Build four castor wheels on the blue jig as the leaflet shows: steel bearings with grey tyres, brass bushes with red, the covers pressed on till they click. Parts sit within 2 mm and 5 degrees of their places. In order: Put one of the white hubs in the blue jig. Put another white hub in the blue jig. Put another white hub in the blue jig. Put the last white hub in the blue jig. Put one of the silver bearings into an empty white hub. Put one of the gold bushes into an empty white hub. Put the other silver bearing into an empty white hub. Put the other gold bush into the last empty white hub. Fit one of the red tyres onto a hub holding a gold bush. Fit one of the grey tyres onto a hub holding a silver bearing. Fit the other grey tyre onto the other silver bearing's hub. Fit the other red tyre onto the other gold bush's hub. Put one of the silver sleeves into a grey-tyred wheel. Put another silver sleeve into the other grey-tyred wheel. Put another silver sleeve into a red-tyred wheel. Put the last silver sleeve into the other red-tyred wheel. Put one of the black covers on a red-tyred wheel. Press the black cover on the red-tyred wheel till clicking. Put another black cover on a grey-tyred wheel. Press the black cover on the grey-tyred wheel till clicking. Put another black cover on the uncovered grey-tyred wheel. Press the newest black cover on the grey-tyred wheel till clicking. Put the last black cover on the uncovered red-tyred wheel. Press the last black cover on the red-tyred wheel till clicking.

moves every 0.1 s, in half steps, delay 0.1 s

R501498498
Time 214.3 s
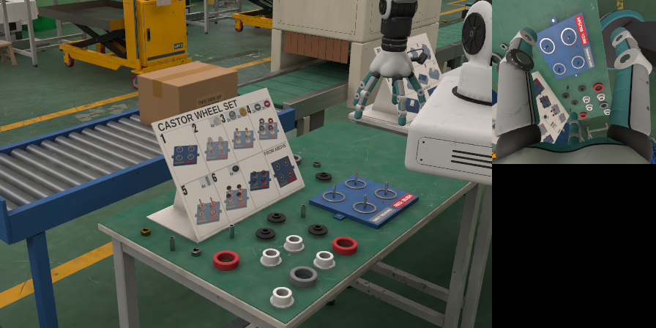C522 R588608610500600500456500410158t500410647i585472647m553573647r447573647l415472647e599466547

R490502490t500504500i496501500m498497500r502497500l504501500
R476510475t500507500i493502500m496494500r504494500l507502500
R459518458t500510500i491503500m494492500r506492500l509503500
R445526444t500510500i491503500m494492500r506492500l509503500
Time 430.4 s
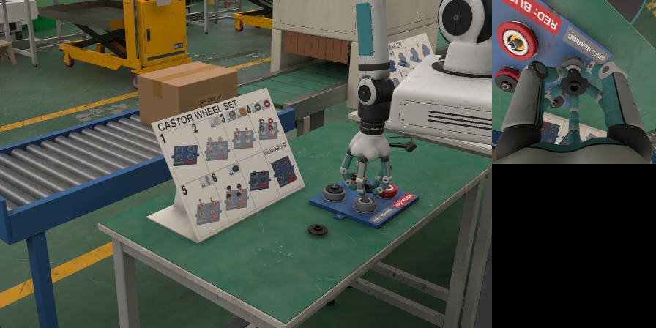C522 R578656599499600500410499456043t500471646i529491646m518524646r483524646l473491646e572492609

hold
hold
hold
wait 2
R501500498
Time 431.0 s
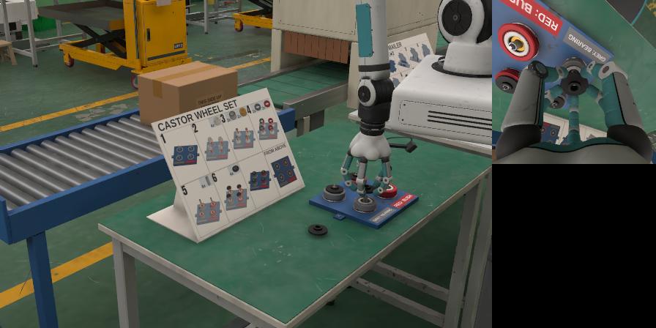C522 R578656599500600500410500456043t500471646i529491646m518524646r483524646l473491646e572493610

hold
Ri491502497r506494497l509502497
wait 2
R503504500
R503512500
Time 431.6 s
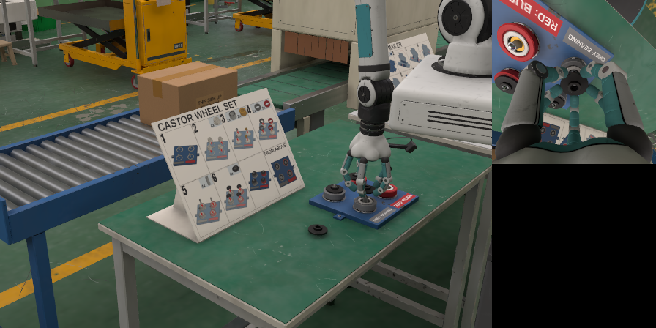C522 R578657599500600500410500456043t500471646i528490646m518524646r483524646l473491646e571493610

R503520500
R503524500
R502520501
R501514498
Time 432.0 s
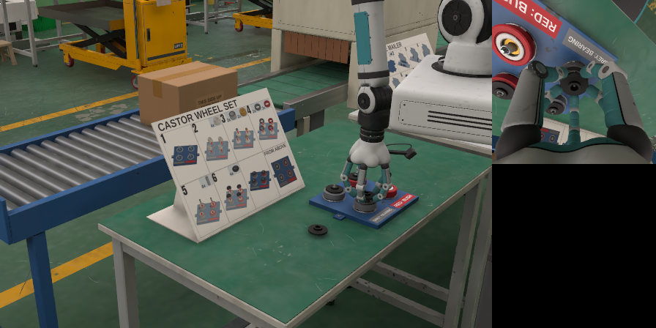C522 R578662599500600500410500456043t500471646i528490646m518524646r483524646l473491646e570498612

R501506498i492503497r504493497l509503496
hold
hold
Rt500503499i496501499m497497499r502497499l504502499
Rt500499500i500499500m500499500r501500500l500500501
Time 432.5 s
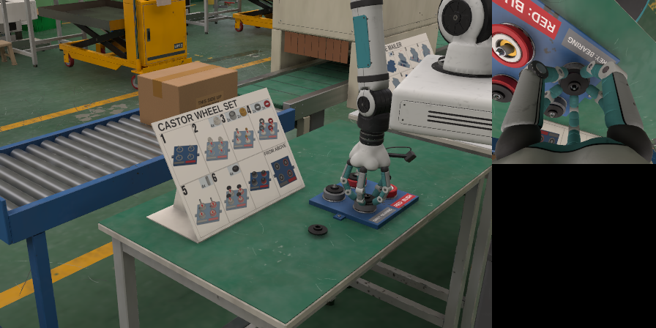C522 R578663599500600500410500456043t500471646i529491646m518524646r483524646l473491646e570500613

Rm500501500r500501500l499500500
Rt500499500i501500500m501501500
Rr500501500l499500500
Rt500499500i501500500m501501500r499501500l499499500
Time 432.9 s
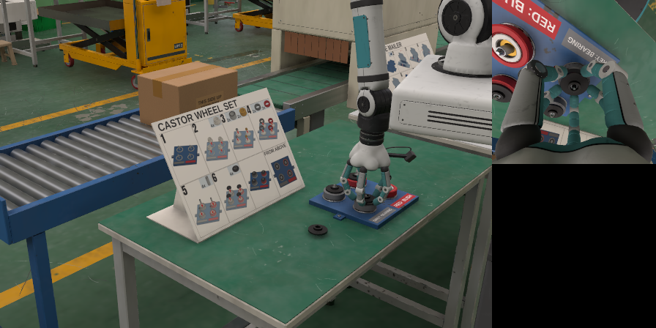C522 R578663599500600500410500456047t500469646i530490647m519526646r482525646l471491647e570500613

hold
hold
R501490498t500499500l498500500
R500474497t500499500i501500500r499501500
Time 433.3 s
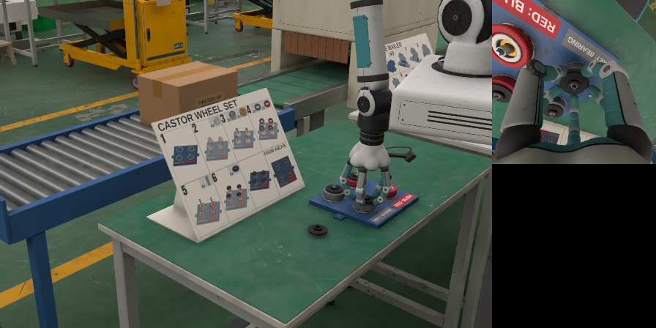C522 R578663599500600500410500456049t500468646i531490647m520526647r481526646l470490647e570500613

R500474497t500499500
R501486498
Rm500501500
hold
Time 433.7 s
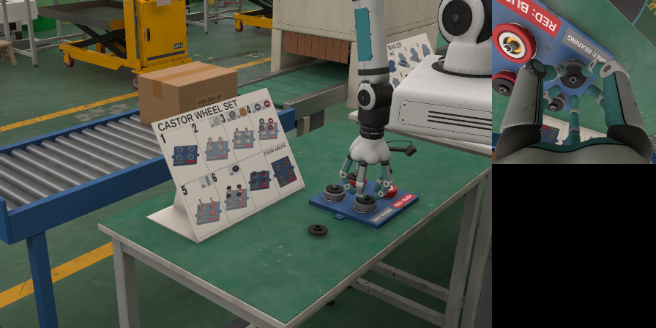C522 R578659599500600500410500456050t500467647i531490647m520526647r481527646l469490647e571495611

hold
Rt500503500i496501500m498497500r502497500l504501500
Rt500507500i493502500m496494500r504494500l508502500
Rt500510500i490503500m494492500r505492500l510503500
Rt500505500i495502500m497496500r503496500l506502500
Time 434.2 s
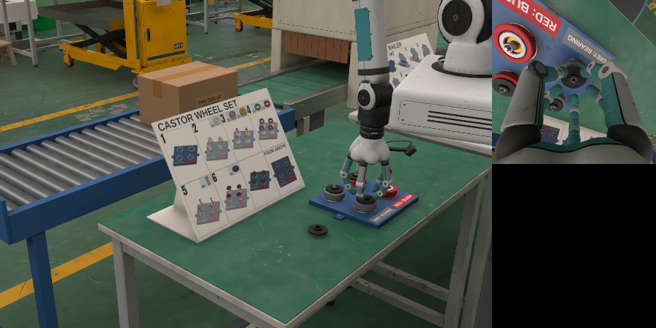C522 R578659599500600500410500456042t500471647i527491647m517524647r483524647l473491647e571495611

Rt500505500i495502500m497496500r503496500l505502499
Rt500503499i495501498m497496498r503496498l505502498
Rt500510495i485505493m491488493r509488493l515505492
Rt500501500i499500500m499498500r501498500l501500500
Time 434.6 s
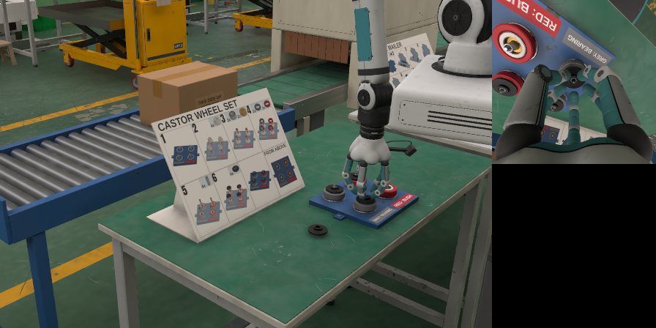C522 R578659599500600500410500456028t500478646i520493646m513518646r487518646l480494646e571495611

R501504498t500504499i495502498m497496498r503496498l505502498
R501510498t500495503i506498504m504505504r496505504l493498504
R502514501t500498501i504499502m502503502r498503502
R502516501
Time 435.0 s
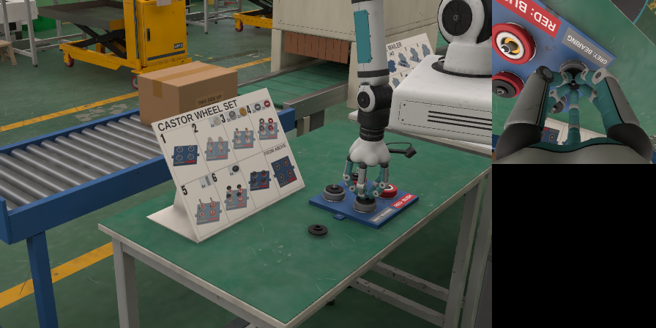C522 R577660599500600500410500456023t500480646i517494645m511515645r489515645l483495645e570497611

R501514498r499501501
R501516498t500499501i502499501
R501518498m501501501r499501501l498499501
Ri503499501
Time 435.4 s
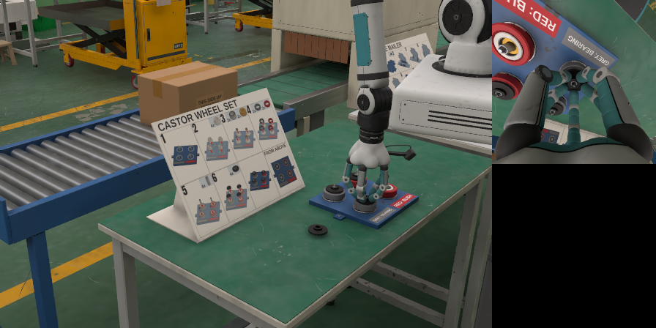C522 R577662599500600500410500456025t500479646i519494646m512517646r488517646l481494646e570498612

Rl497499501
Ri503499502m501502502
Rt500498502i504499502m502502502r499502502l497498502
R501506498t500493502i508497502m505506502r496506502l492497502
R501484498t500489502i513496502m508510502r493510502l487495502
R487462487t500483501i517494501m510514501r490514501l483494501
R461452465i512496500
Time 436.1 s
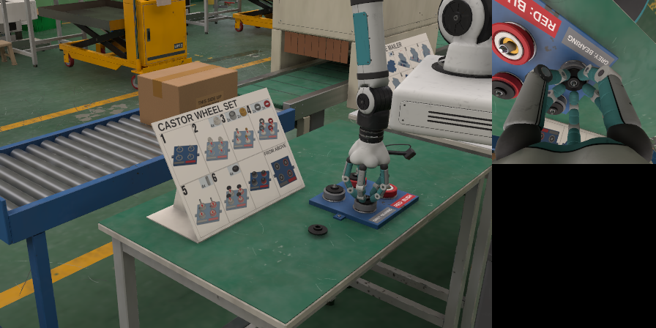C522 R577660599500600500410500456036t500474647i525492647m515521647r485521647l475492647e570497611

R438464446t500494499i506498499r496506499l494498499
R427482437m501502499l499500499
R423496436r500500499
R421502435
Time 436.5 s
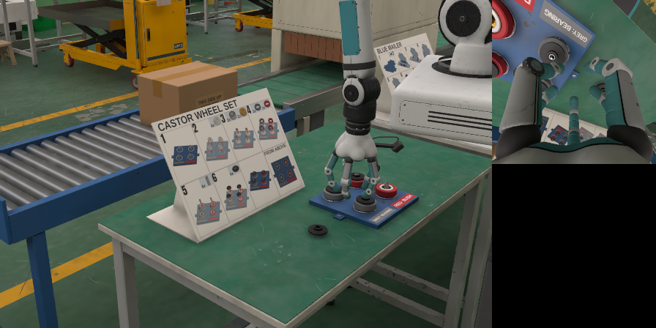C522 R565653589500600500410500456059t500463647i536488647m522530647r478530647l464488647e558489595

R427512440
R437524448
R454532462
R475534480
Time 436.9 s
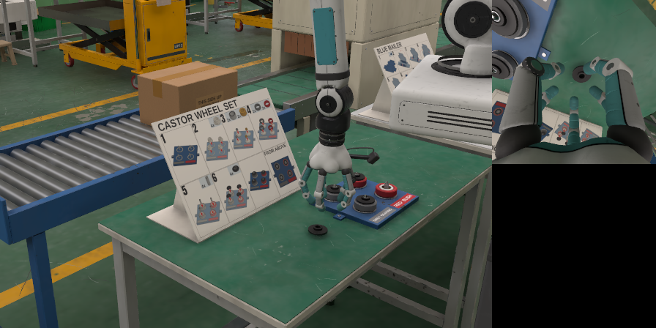C522 R548656576500600501410501456058t500463647i536488646m522530646r479530646l465488646e544492578

R492526494
R500510500
hold
hold
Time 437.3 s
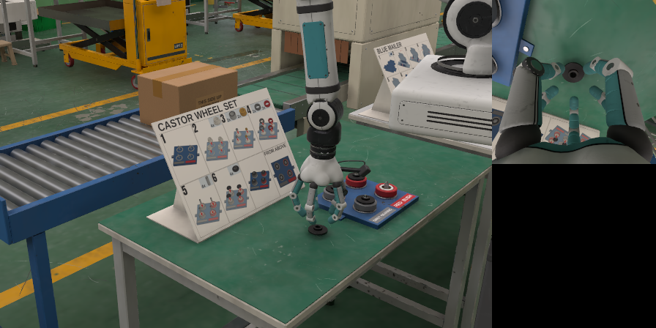C522 R545661573500600500410500456058t500463647i536488646m522530646r479530646l465488646e539497575

hold
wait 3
R503500503
hold
hold
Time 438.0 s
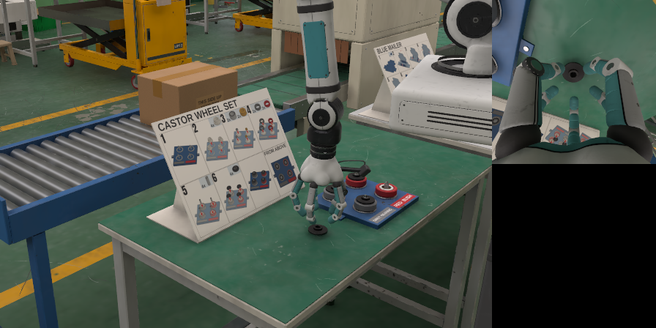C522 R545661573500600500410500456058t500463647i536488646m522530646r479530646l465488646e539497576

hold
R502514501
R502530501
R502536501
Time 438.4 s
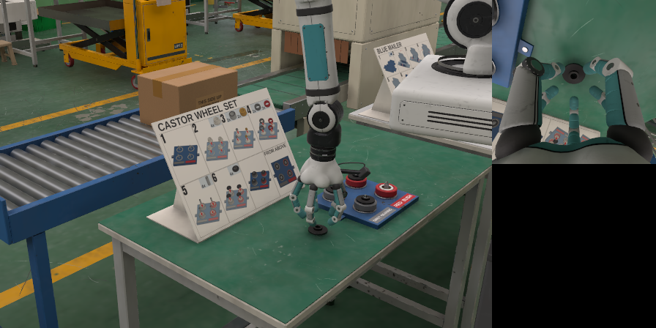C522 R545664573500600500410500456058t500463647i536488646m522530646r479530646l465488646e539499576

R502536501
R503530500
R502520501
R502508501
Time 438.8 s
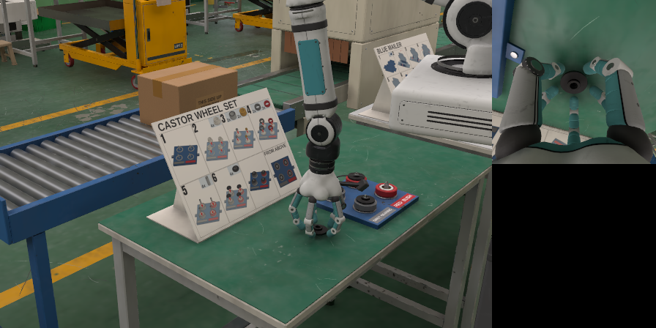C522 R544671573500600500410500456058t500463647i536488646m522530646r479530646l465488646e535507577

hold
hold
Rt500504500i497501500m499498500r501498500l503501500
Rt500505500i496501500m498496500r502497500l504502500
Rt500505500
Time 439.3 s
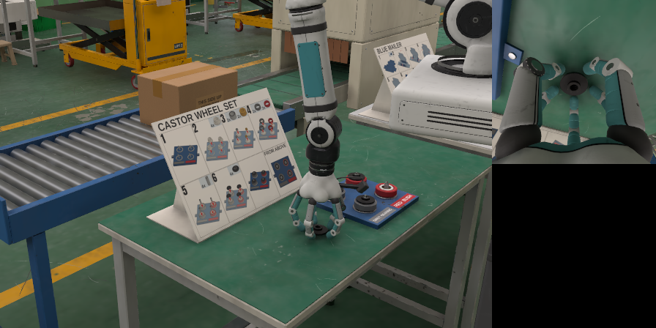C522 R544672573500600500410500456056t500465647i535489646m521529646r479529646l466489646e535508578

Rt500505500i496502500m497497500r502497500l504501500
Rt500505500i496502500m497497500r502497500l504501500
Rt500505500i496502500m497497500r502497500l504501500
Rt500501500i495501500m499499500r502497500l504501500
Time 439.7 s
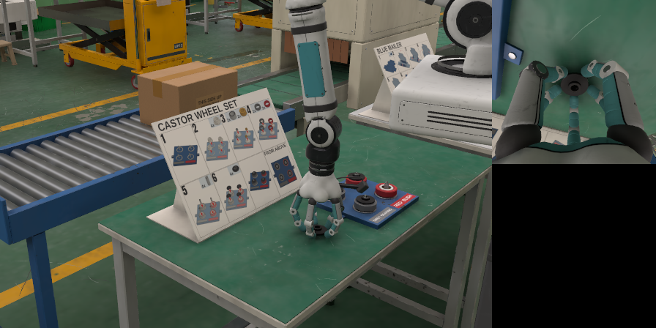C522 R544672573500600500410500456046t500470647i530491646m519526647r481526646l471490646e535508578

Ri495501500m501500500r500501500l505501500
Rt500504499i497501499m498496499r502497499l503501499
Rt500508497i493502497m494492497r505493497l507503497
R503488500t500508497i491503496m493491496r506491496l509503496
R503462500
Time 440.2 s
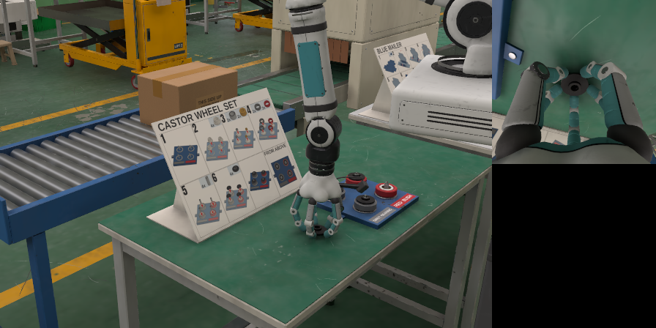C522 R544672573500600500410500456045t500472647i528491647m518525647r482525646l472491647e535508578

R512438510
R530422527
R550430544
R568456562
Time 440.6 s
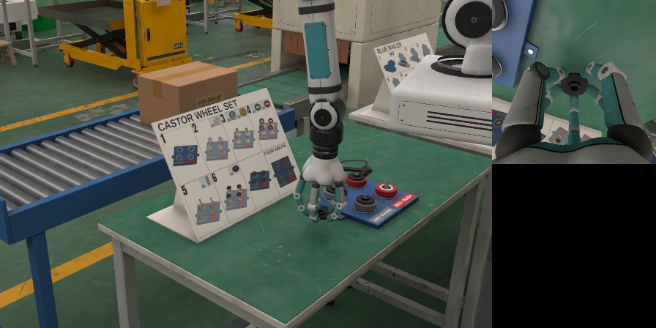C522 R547660576500600500410500456044t500472647i528491646m518525647r482525646l472491647e542495579

R580480573
R583494576
R584500574
R585500573
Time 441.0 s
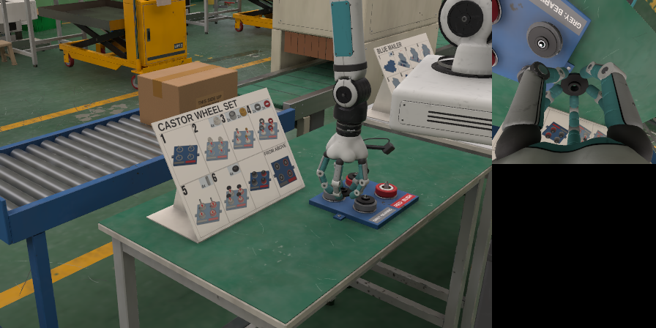C522 R563653591499600500410499456044t500472647i528491646m518525647r482525646l472491647e559489596

R584500574
R581500575
R579502571
R572506567
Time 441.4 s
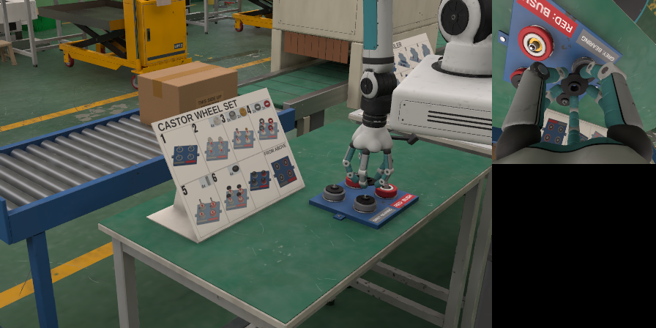C522 R582654607499600499410499456044t500472647i528491646m518525647r482525646l472491647e581489612

R558510553
R539514535
R520512519
R506506508
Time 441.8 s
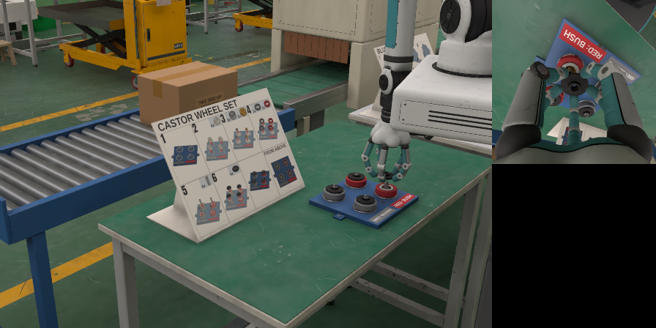C522 R595656619499600500410499456044t500472647i528491646m518525647r482525646l472491647e596491618

hold
hold
R501498498
R501502498
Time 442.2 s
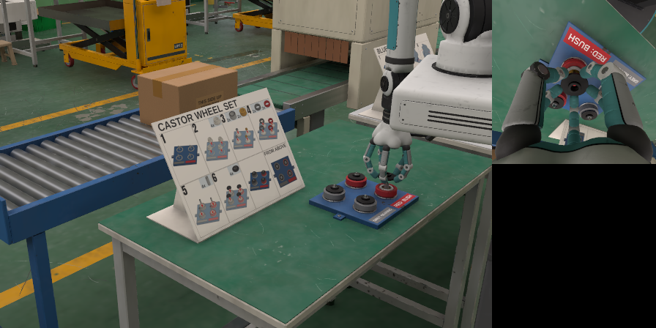C522 R596657620500600500410500456044t500472647i528491646m518525647r482525646l472491647e596492619

R503508500
R503516500
R501522498
R501522498i492503496m494493496r504492497l508504496
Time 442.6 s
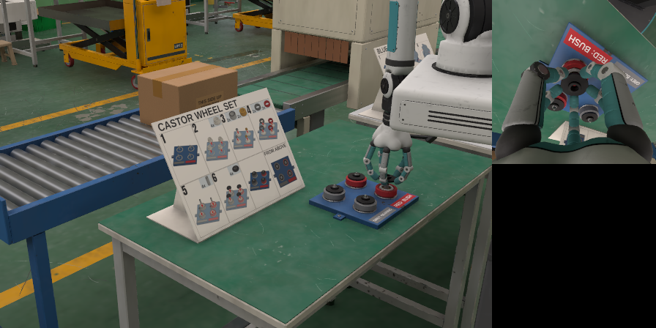C522 R596659620500600500410500456044t500472647i528491646m518525647r482525646l472491647e596494620

R500518500
R501510498
hold
hold
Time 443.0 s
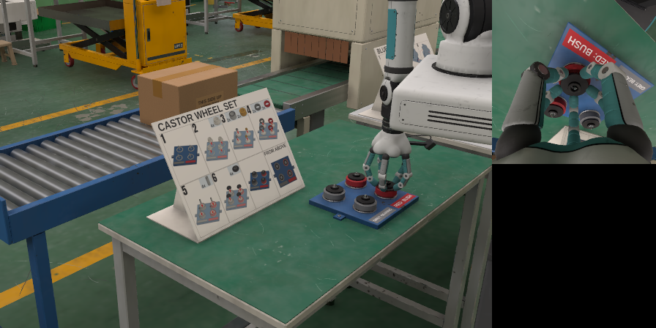C522 R596663620500600500410500456044t500472647i528492646m517525646r481525646l472491646e596498623

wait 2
R500498497
hold
R500498497
hold
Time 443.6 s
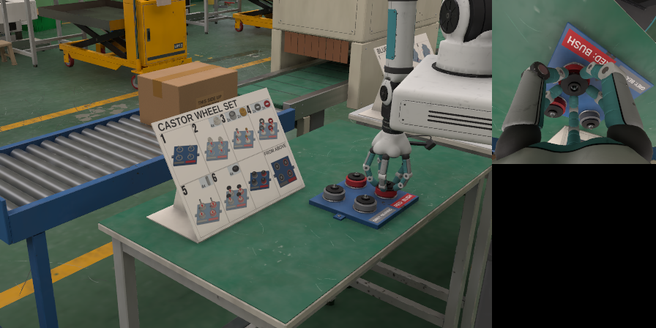C522 R596663620500600500410500456044t500472647i527492646m517525646r481525646l472491646e596498623

hold
Rt500505498i495502498m496494498r504494497l507503497
Rt500502499i498501499m499498499r502498499l502501499
Rt500499500i501500500m500501500r500501500l499500500
hold
Rt500499500m500501500r499500500l499500500
Rt500499500i501500500m501501500r499501500l499500500
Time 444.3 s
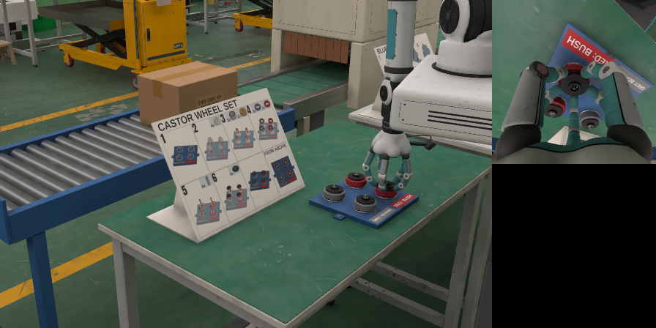C522 R596663620500600500410500456047t500471647i529491646m518526646r481526647l471491647e596498623

Rt500497500i503499500m502502500r498502500l497499500
Rl498499500
Rt500497500i501499500m501501500r499501500
Rm500499500r501500500
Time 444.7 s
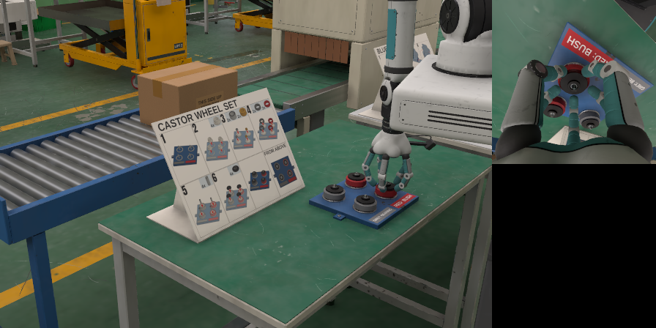C522 R596663620500600500410500456052t500467647i531491646m520528647r479528647l468490647e596498623

R501496498i500499500r501499500
R500484497
R498472496
R498478496
hold
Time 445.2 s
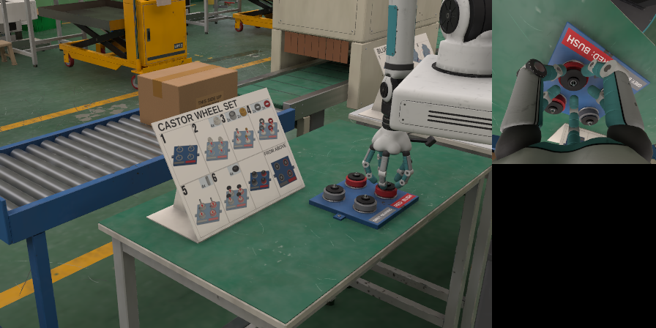C522 R596660619500600500410500456051t500466647i531490646m519527646r480527647l468490647e596495621

hold
hold
Rt500504500i498501500m498497500r502497500l504501500
Rt500508500i494502500m496494500r504495500l507502500
Rt500511500i491503500m495492500r506492500l510503500
